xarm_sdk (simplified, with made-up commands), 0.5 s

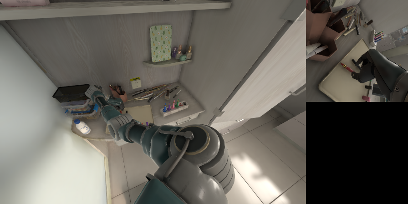R 586 -295 49, -18 10 -98, -54 -84 1, 12, tips 15 28 124, 15 66 126, 7 44 74, -10 40 66, -21 39 59. Base. Head -53 47. Camera 102 -66 656, 41 -54 -74, -80 -60 0
arm.set_servo_cartesian([586.5, -295.2, 49.3, 179.6, 11.8, -32.8])
arm.set_gripper_position(105)
arm.move_thumb(15.1, 27.8, 124.3)
arm.move_index(15.2, 65.5, 125.8)
arm.move_middle(6.7, 43.8, 73.7)
arm.move_ring(-9.8, 40.3, 66.0)
arm.move_little(-21.2, 39.3, 59.4)
base.move(0.0, 0.0, 0.0)
head.move(-52.9, 47.2)

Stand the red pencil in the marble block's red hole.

arm.set_servo_cartesian([585.9, -295.2, 20.1, 180.0, 11.7, -32.7])
arm.set_gripper_position(57)
arm.move_thumb(15.2, 31.8, 124.3)
arm.move_index(15.7, 59.5, 125.8)
arm.move_middle(6.6, 43.7, 73.7)
arm.move_ring(-9.9, 40.9, 65.1)
arm.move_little(-21.4, 39.7, 59.0)
